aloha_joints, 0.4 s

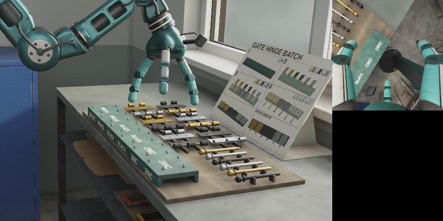R joints 41 31 97 -10 -95 155, 385 -371 203, -34 -22 -92, -85 48 20, 148, tips 0 -84 153, 73 42 153, -73 42 153. Torso joints 798. Base. Camera -567 -986 476, 81 52 -26, 55 -84 5
[0.720, 0.534, 1.691, -0.172, -1.657, 2.709, 1.00, 0.000, -0.084, 0.153, 0.073, 0.042, 0.153, -0.073, 0.042, 0.153, 0.798, 0.000, 0.000, 0.000]

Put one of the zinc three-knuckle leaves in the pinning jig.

[0.713, 0.532, 1.695, -0.178, -1.659, 2.712, 1.00, 0.000, -0.084, 0.153, 0.073, 0.042, 0.153, -0.073, 0.042, 0.153, 0.798, 0.111, 0.012, 0.222]
